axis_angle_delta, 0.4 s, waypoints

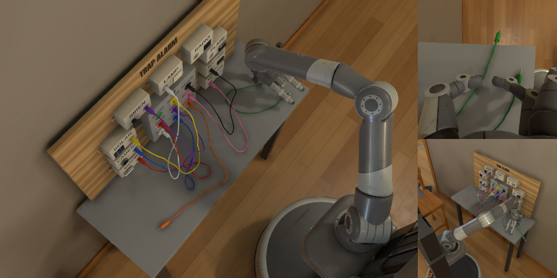R 656 -221 41, -4 -38 -92, -99 -8 7, 18, tips 0 -21 157, 30 125 157, 0 19 160, -30 125 157. Base. Camera 234 574 1490, 26 -28 -92, -70 -71 3

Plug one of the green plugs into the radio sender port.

position: 0.0 -1.5 -3.5; rotation: 0.58 -0.43 0.69 0.7; gripper: 1.7; thumb: 0.0 0.0 0.0; index: 0.0 0.0 0.0; middle: 0.0 0.0 0.0; ring: 0.0 0.0 0.0
base: 0.0 0.0 0.0
